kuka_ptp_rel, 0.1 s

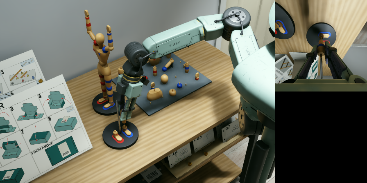R joints 38 108 -90 115 -69 65 162, 632 236 109, -1 31 -95, -100 -5 0, 21. Torso joints 604. Base. Camera -206 700 1058, 63 -40 -66, -57 -82 -5

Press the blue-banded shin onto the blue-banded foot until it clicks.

PTP_REL {A1 0.17, A2 -0.43, A3 -0.39, A4 0.49, A5 -0.76, A6 -0.74, A7 -0.26}
GRIP(0.1)
